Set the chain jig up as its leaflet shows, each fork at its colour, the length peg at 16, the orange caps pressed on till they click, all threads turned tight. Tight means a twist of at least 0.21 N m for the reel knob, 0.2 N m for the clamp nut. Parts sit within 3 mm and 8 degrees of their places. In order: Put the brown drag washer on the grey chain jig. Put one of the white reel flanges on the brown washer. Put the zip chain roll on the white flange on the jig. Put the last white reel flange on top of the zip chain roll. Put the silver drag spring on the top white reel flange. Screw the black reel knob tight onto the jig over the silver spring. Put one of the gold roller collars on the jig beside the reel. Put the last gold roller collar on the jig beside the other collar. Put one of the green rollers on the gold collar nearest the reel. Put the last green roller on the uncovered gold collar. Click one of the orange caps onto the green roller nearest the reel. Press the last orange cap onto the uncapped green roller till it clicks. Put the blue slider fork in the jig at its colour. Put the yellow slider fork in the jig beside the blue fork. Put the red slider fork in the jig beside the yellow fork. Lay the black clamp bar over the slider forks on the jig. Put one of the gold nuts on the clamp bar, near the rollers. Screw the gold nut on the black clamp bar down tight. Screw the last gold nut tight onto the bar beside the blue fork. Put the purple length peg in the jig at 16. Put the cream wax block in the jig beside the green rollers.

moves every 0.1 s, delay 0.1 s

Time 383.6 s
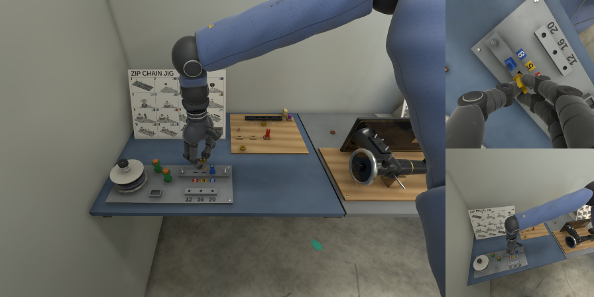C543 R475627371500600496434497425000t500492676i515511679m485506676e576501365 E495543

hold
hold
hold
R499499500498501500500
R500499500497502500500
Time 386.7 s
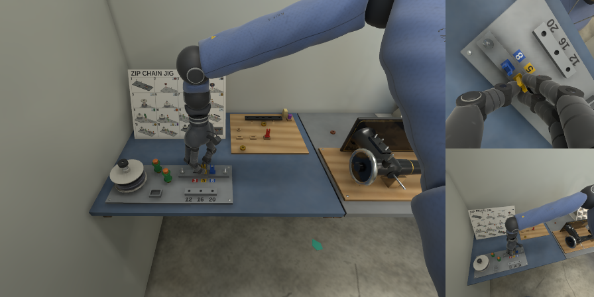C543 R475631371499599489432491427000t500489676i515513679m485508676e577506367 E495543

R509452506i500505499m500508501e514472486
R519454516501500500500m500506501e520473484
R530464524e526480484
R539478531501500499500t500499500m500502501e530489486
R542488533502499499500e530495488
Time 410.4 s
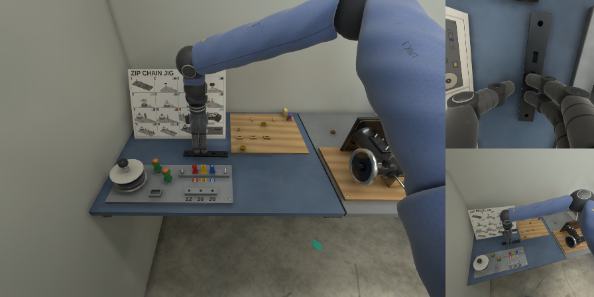C543 R472639404500600499501499400016t500480676i515519678m485518678e567513371 E495543

hold
Ri500499500
hold
R499499499m500500501
R500493498
R501483498
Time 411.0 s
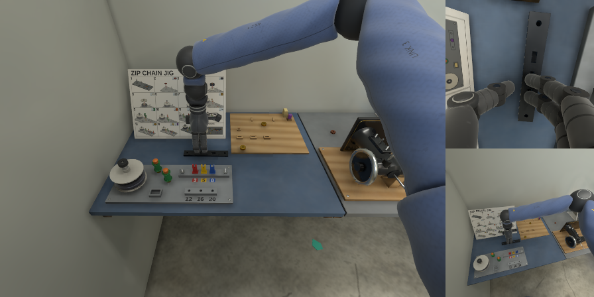C543 R472639405500600500501500400015t500480676i515517678m485518678e567513371 E495543

R504471495500501500500i500501500
R507463490500502500500
R509465488500502500500
R508475489500502500500
R505487493
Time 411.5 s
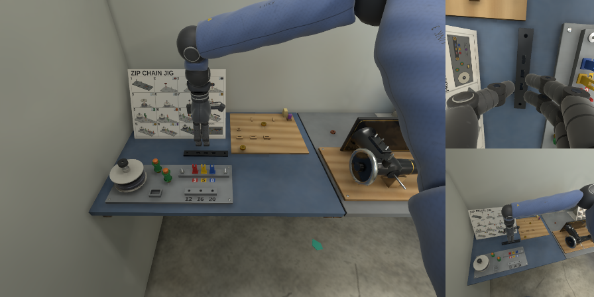C543 R475625401499600500499500400015t500480676i515518678m485518678e573506368 E495543

R501495497500501499500
hold
hold
hold
Rt500496502i500505502m500505501
Rt500478507i500523506m500523506
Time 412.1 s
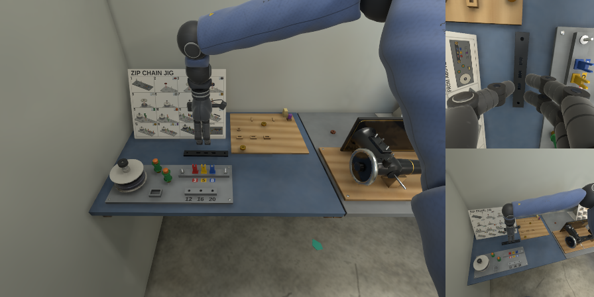C543 R476623400500600500498500400015t500480676i515518678m485518678e575504367 E495543

Rt500455507i500543506m500549506
Rt500440499i500558499m500552501
Rt500454494i500545495m500547493
Rt500474494i500530494m500529493
Rt500487495i500514496
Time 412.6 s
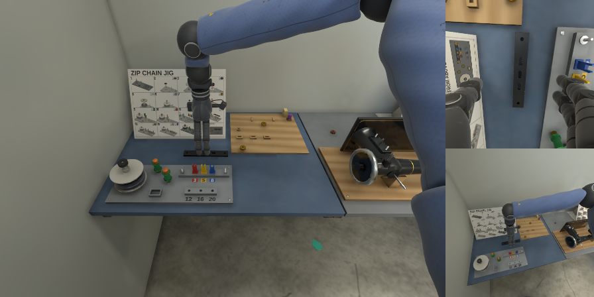C543 R476623400500600500498500400134t500420681i515577682m485575683e575504367 E495543

hold
Rt500499499i500501499m500500499
Rt500509500i500491500m500491500
Rt500513501i500488500m500489500
Rt500512500i500489500m500489500
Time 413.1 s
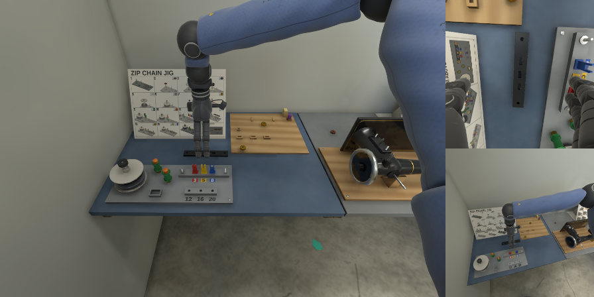C543 R476623400500600500498500400152t500411677i515587678m485587679e574504367 E495543

Rt500509499i500490499m500490499
Rt500506499i500489499m500490499
Rt500505500i500489500m500489500
Rt500506500i500488500m500488500
Rt500507500i500487500m500488500
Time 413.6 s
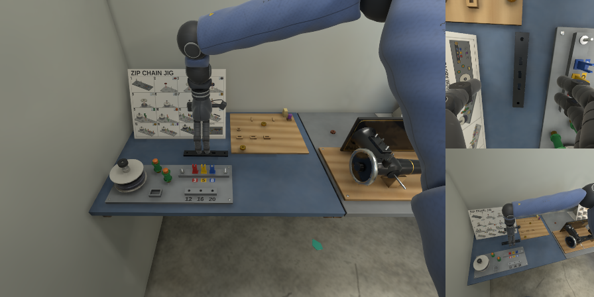C543 R476623400500600500498500400119t500427677i515567678m485568678e574504367 E495543

Rt500508500i500488500m500488500
Rt500509500i500488500m500488500
Rt500509500i500488495m500488497
Rt500509500i500488491m500488492
Rt500509500i500487484m500487486
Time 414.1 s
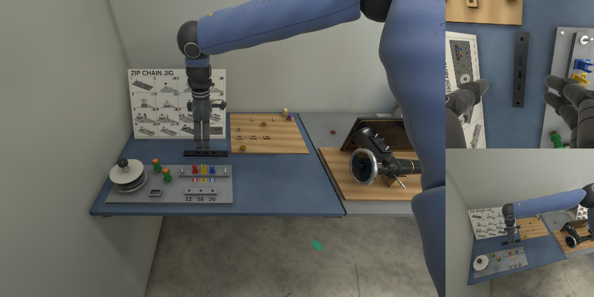C543 R476623400500600500498500400087t500439677i515548677m485549677e574504367 E495543

Rt500509500i500489487m500488486
Rt500511494i500496493m500496493
Rt500512489i500497498m500497496
Rt500512485m500498498
Rt500511491i500500499m500500498
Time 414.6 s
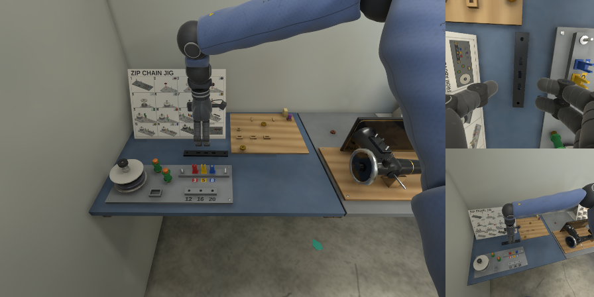C543 R476623400500600500498500400055t500456671i515533661m485534662e574504367 E495543

Rt500502501i500497499m500497499
Rt500497502i500499500m500499500
Rt500501496
Rt500504494
Rt500502497i500499499m500498499
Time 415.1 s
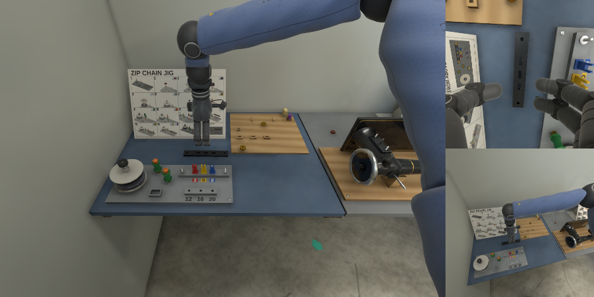C543 R476623400500600500498500400044t500465660i515531660m485532660e574504367 E495543

Rt500503499i500496498m500496498
Rt500499500i500500499m500499500
R499501499t500503498i500499500m500499500e499500500
R499502499t500500499i500503501m500502501
R499502499i500502501m500502501
R499501499
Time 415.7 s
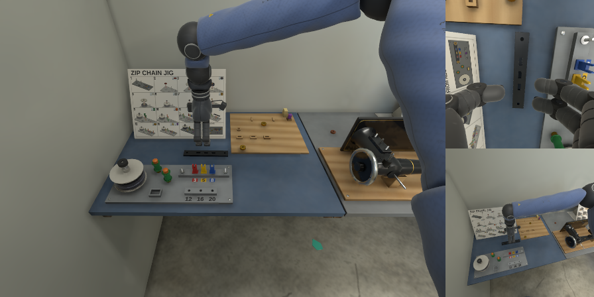C543 R476623400500600500498500400040t500467658i515530659m485530659e574503366 E495543

R499502498
R499502498
R499503499
R499503499
R499503499
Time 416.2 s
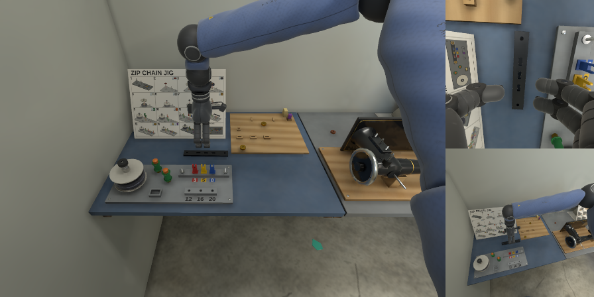C543 R476625400500600500498500400042t500467658i515531660m485531660e574504367 E495543

R500502499
R500502499
R499503499
R499503499
R499502499
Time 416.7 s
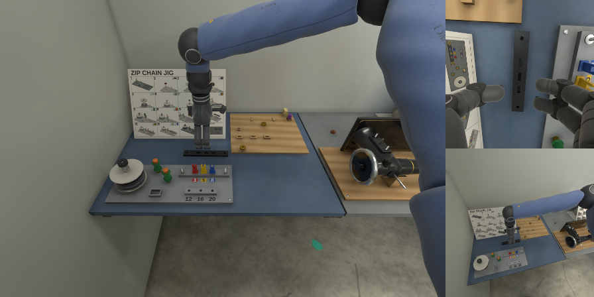C543 R476627400500600500498500400042t500467658i515531660m485531660e574505367 E495543

R500502499
R499502499
R499502499
R499501499
R500501499
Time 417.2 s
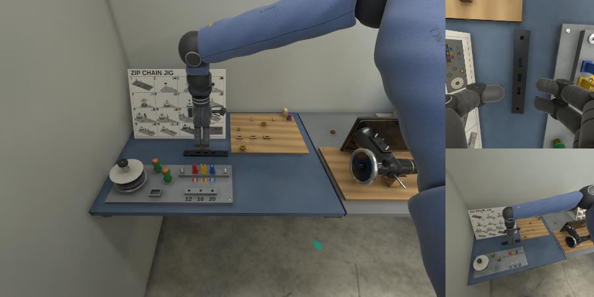C543 R476629400500600500498500400042t500467658i515531660m485531660e574507368 E495543

R500501499
R499501499
R499508499
R499519498
R500528498
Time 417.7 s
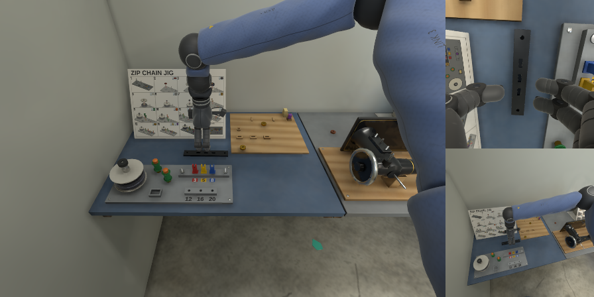C543 R476631400500600500498500400042t500467658i515531660m485531660e574508368 E495543

R500530499e496521507
R499522500e496515505
Re499507502
R499500499
hold
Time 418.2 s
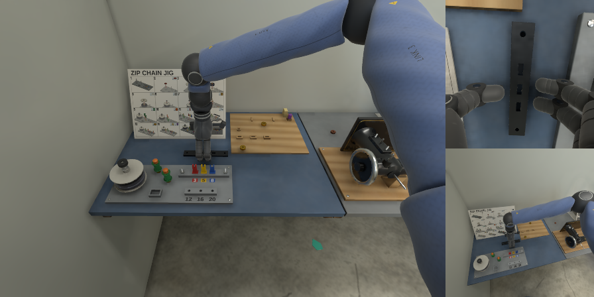C543 R476643400500600500498500400042t500467658i515531660m485531660e572515370 E495543

hold
R500500499
R500502499
R499503499
R499504499
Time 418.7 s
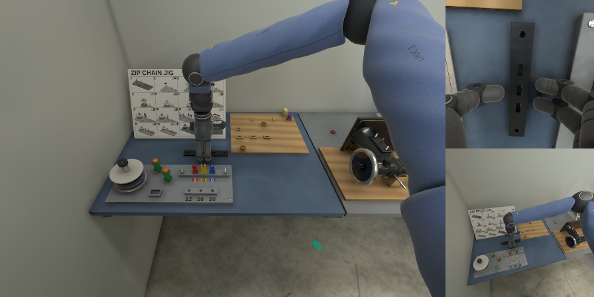C543 R476644400500600500498500400042t500467658i515531660m485531660e572515371 E495543

R499504499
R499504499
R499503499
R499498499
hold
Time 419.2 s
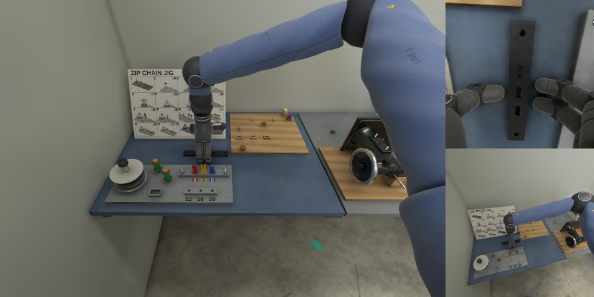C543 R476645400500600500498500400042t500467658i515531659m485531659e572517371 E495543

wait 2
R500499499
hold
Rt500505500i500496500m500496500
R499499499t500506500i500495500m500495500
Ri500495500m500495500
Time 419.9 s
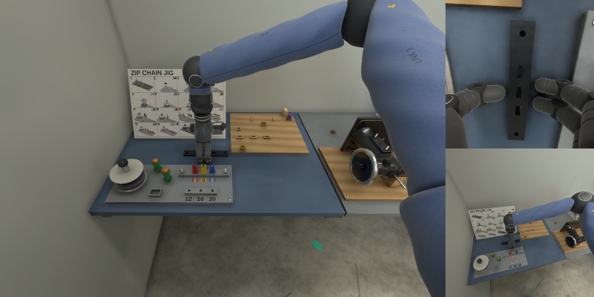C543 R476645400500600500498500400038t500469658i515529660m485529660e572517371 E495543

Rt500503500i500495500m500495500
Rt500502500i500495500m500495500
Rt500502500i500495500m500495500
Rt500503500i500495500m500495500
Rt500499500i500499500m500499500
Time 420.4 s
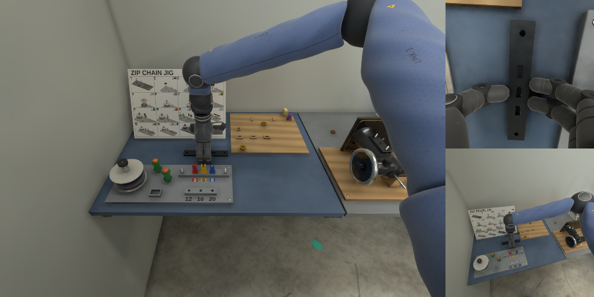C543 R476645400500600500498500400026t500474659i515522660m485522660e572517371 E495543

Rt500502499i500499499m500498499
Rt500505497i500497498m500496498
Rt500507496i500495497m500495497
Rt500506498
R499498499t500507498i500494498m500494498
R499497499
Rt500504499i500496500m500496499
R500498499t500502499i500498500m500498499
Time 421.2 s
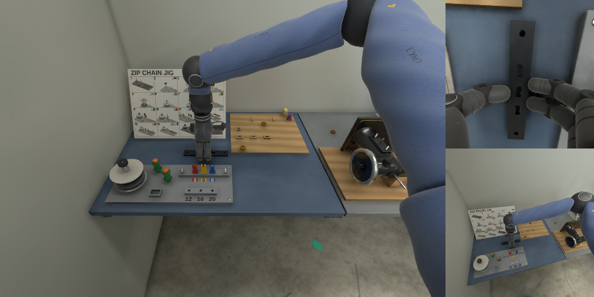C543 R476645400500600500498500400023t500475658i515521659m485521660e572516371 E495543

R500498499i500499500m500498500
hold
R499498499t500504499i500497500m500497500
R499496499
R499495499t500505498i500496499m500496499
Rt500506497i500495498m500495498
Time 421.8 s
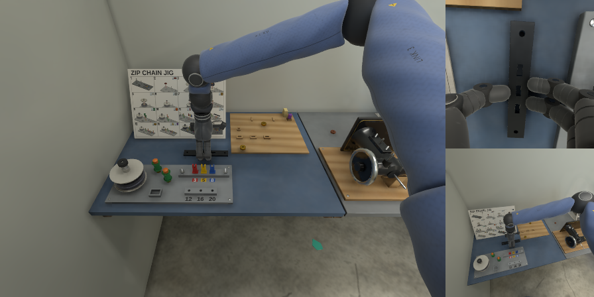C543 R476644400500600500498500400022t500475659i515520660m485520660e572516371 E495543

R499497499t500507497
Ri500494498m500494498
hold
R500497499t500508496i500493497m500493497
R500493499
R499487499
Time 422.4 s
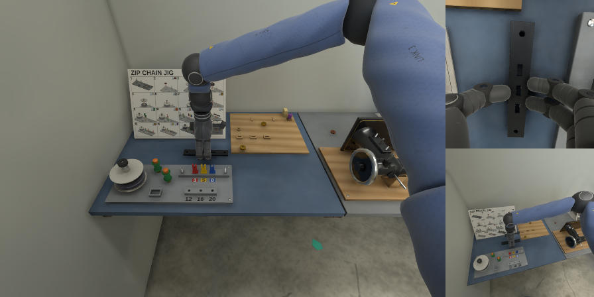C543 R476643400500600500498500400022t500475659i515520661m485520661e572515371 E495543

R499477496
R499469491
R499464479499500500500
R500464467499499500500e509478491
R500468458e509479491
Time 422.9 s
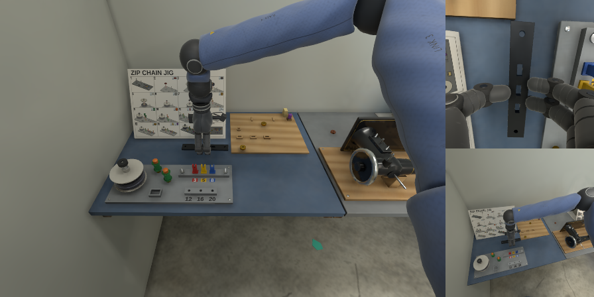C543 R476631396500600500498500400022t500475659i515520661m485520661e575509368 E495543

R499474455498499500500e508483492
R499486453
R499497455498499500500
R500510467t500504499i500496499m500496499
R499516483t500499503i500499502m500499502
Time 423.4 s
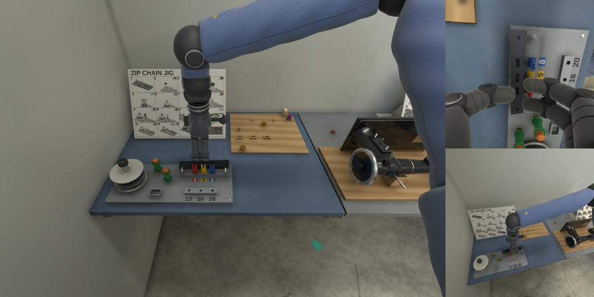C543 R477621373499600499499499400009t500483655i515514658m485514658e579501365 E495543

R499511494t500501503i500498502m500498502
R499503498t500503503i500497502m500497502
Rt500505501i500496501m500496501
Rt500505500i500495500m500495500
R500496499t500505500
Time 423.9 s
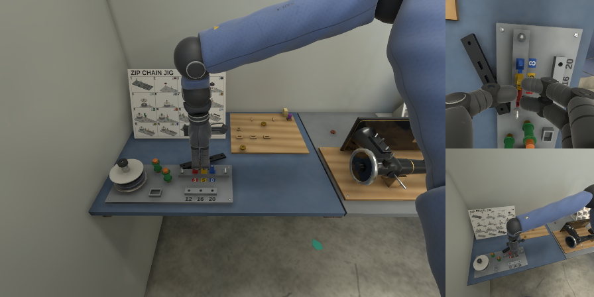C543 R477626369500600498500498400001t500486659i515510660m485510660e579504366 E495543

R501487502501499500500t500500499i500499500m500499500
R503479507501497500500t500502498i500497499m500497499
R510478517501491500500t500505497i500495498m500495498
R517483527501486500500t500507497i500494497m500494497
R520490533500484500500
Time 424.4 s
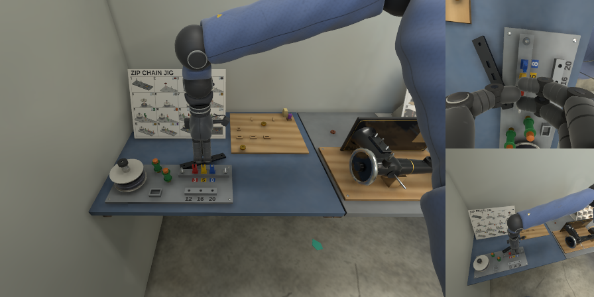C543 R479619373499600499506499400000t500491657i515505659m485505659e582500364 E495543

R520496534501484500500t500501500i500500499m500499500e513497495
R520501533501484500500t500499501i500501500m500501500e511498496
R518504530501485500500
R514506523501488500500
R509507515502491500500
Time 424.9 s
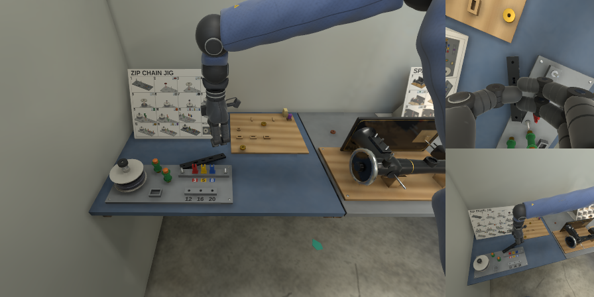C543 R489618390499600499534499406000t500492657i515506659m485506659e589498361 E495543

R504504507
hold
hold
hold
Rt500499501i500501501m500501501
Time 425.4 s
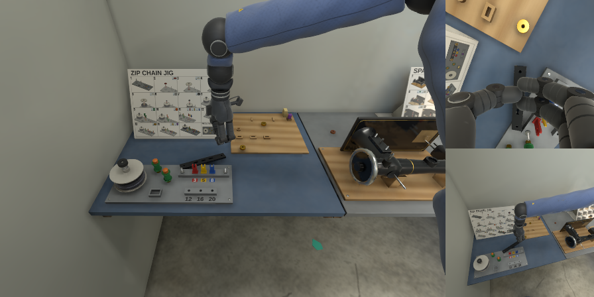C543 R492620395499600500541501409000t500492657i515506659m485506659e590500361 E495543

Rt500489510i500510509m500510509
Rt500461523i500534522m500534522
Rt500432520i500562521m500562521
Rt500434507i500558511m500566509
Rt500460497i500546498m500542499
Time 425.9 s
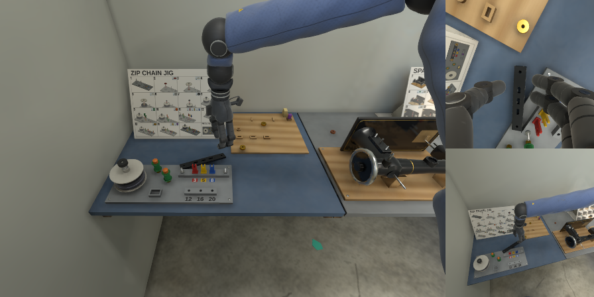C543 R492620395499600501541501409066t500452681i515541682m485541682e590499361 E495543

Ri500527494m500523495
Rt500494498i500515495m500512496
Rt500498499
Rt500497499
Rt500503499i500496500m500496499
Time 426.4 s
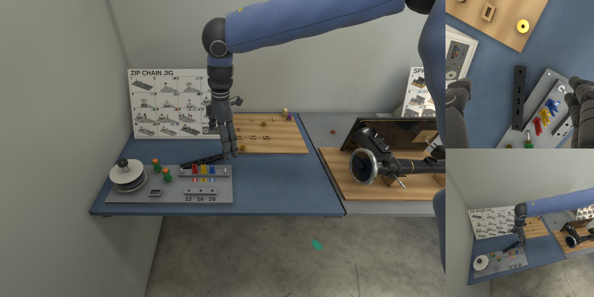C543 R492620395499600501541501409152t500411678i515589678m485589679e590499361 E495543

Rt500511499i500488500m500489500
Ri500488500m500489500
Rt500509499i500489499m500489499
Rt500507500i500489500m500490500
Rt500506500i500489500m500489500
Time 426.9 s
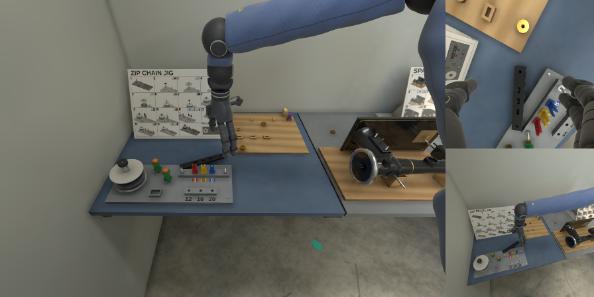C543 R492620395499600501541501409131t500422677i515576678m485576678e590499361 E495543

Rt500506500i500488500m500488500
Rt500506500i500488500m500489500
Rt500507500i500488500m500489500
Rt500508500i500488500m500488500
Rt500509500i500488500m500488500
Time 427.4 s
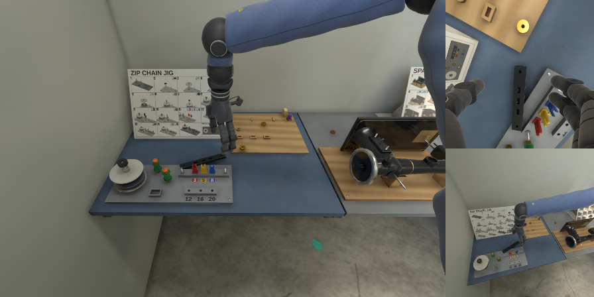C543 R492620395499600501541501409103t500432677i515557678m485559678e590499361 E495543

Rt500509500i500488500m500488500
Rt500509500i500488500m500488500
Rt500509500i500488500m500488500
Rt500509500i500488500m500488500
Rt500511500i500495500m500494500
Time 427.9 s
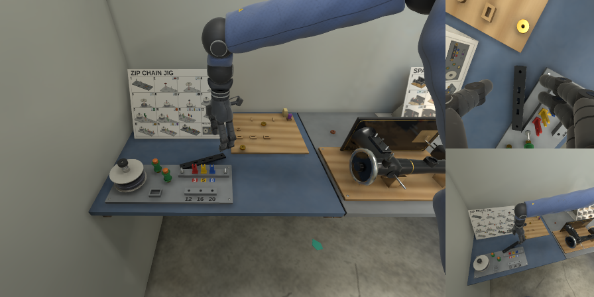C543 R492620395499600501541501409071t500446677i515539678m485540678e590499361 E495543

Rt500512500i500495500m500494500
Rt500512500i500497500m500496500
Rt500512500
Rt500503499i500496499m500496499
Rt500503500i500499500m500499500
